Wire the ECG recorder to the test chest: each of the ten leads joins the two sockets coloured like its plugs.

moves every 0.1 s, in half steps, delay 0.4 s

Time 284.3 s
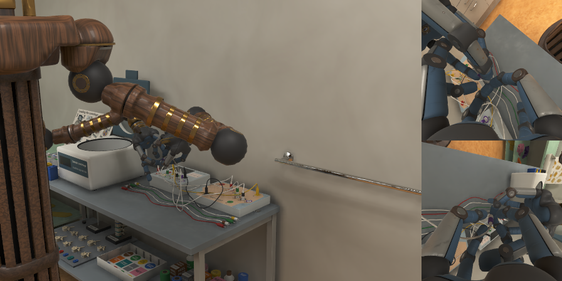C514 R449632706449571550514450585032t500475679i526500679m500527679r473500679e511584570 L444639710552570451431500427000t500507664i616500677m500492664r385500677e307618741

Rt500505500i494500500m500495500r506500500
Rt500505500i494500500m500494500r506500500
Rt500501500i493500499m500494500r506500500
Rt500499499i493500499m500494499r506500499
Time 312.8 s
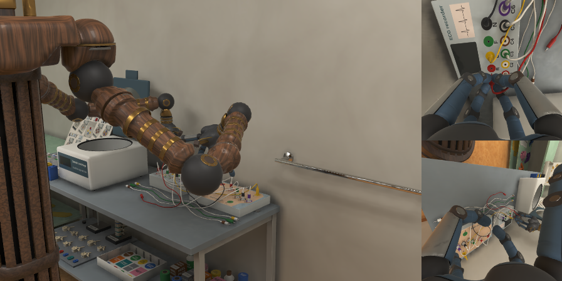C514 R486621660449571549513450586012t500484662i645500659m500516663r356500660e491592529 L444657788500600499492499400005t500512678i512499679m500487678r487500679e343589762

L498500499
L498502499
L498506499
L498510499
L498516499
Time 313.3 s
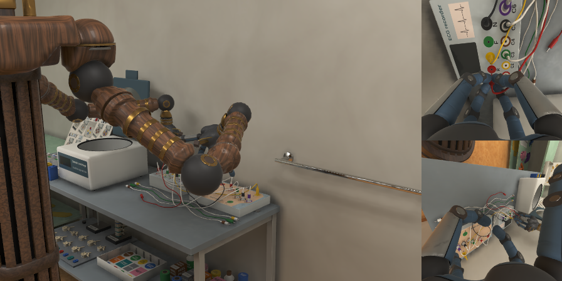C514 R486621660449571549513450586012t500484662i645500659m500516663r356500660e491592529 L444657788500600500492500400005t500512678i512499679m500487678r487500679e343590761

L497520498
L497522498
L497522500
L497522500
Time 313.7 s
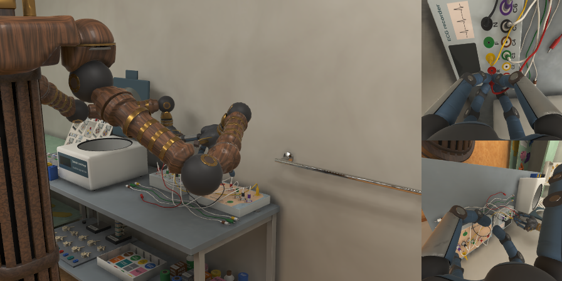C514 R486621660449571549513450586012t500484662i645500659m500516663r356500660e491592529 L445660788500600500492500400005t500512678i512499679m500487678r487500679e344591761

L497522500e505502496
L497526500e505502496
L497526500
L497530500
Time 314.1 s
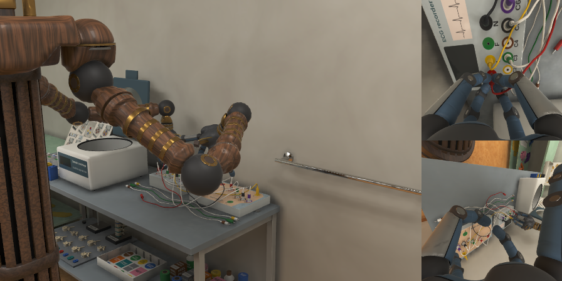C514 R486621660449571549513450586012t500484662i645500659m500516663r356500660e491592529 L445665788500600500492500400005t500512678i512499678m500487678r487499679e344593759

L497528500
L497530500
hold
hold
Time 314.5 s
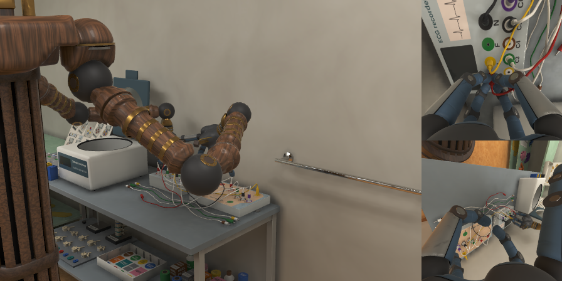C514 R486621660449571549513450586012t500484662i645500659m500516663r356500660e491592529 L445667788500600500492500400005t500512677i512499678m500487678r487500678e344593759

L496522499t500469476i455501459m500544460r546500459
L496512499t500483488i473501479m500526480r528500479
L496506499t500501498i499501496m500502496r502500496
L496502499t500508501i508500500m500492501r492500500
L496498499t500509502i509500501m499491502r491500501
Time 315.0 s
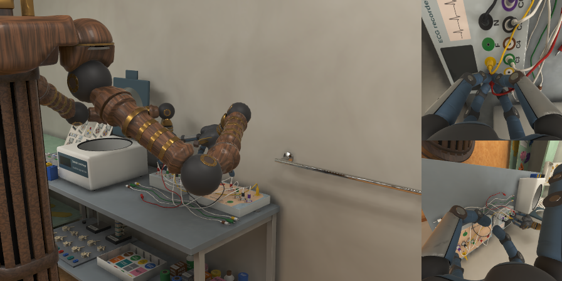C514 R486621660449571549513450586012t500484662i645500659m500516663r356500660e491592529 L445667788500600500492500400005t500512677i512499678m500487678r487500678e345593759

Lt500508503i509500503m499491503r492500503
L497494498t500502501i504500501m500497501r497500501
L498488499i500500501
L497470500m500501500r501500500
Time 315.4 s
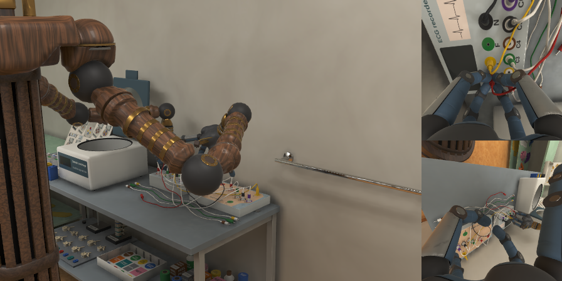C514 R486621661449571548513450586012t500484662i645500659m500516663r356500660e491592529 L445667788500600500492500400015t500518677i516500677m500484677r483500677e344594759

L497450500t500499500i499500500m500501500
L497428500e502468518
L497414500e502460521
L496414499e505462518
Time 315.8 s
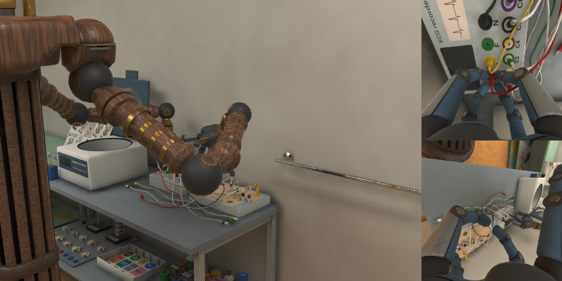C514 R486621660449571549513450586012t500484662i645500659m500516663r356500660e491592529 L445666788500600500492500400024t500522679i522500679m500478679r478500679e344593760

L497430498e508468513
L498456499
L498478499
hold
